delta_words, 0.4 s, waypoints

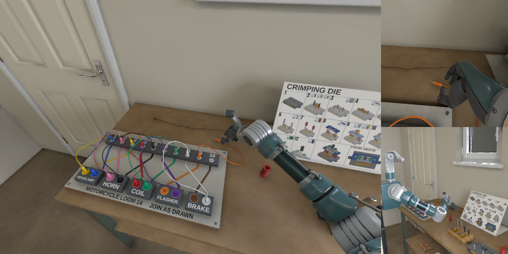R 144 541 494, -52 84 18, 46 9 88, 11, tips 17 29 106, 18 66 108, 6 43 74, -10 40 66, -21 39 59. Base. Camera 1430, 0 69 72, 100 0 0

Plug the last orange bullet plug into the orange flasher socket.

R left 17 down 43 away 19 tipaway 0 open 1t500500500i500500500m500500500r500500499l500500500 B500500500
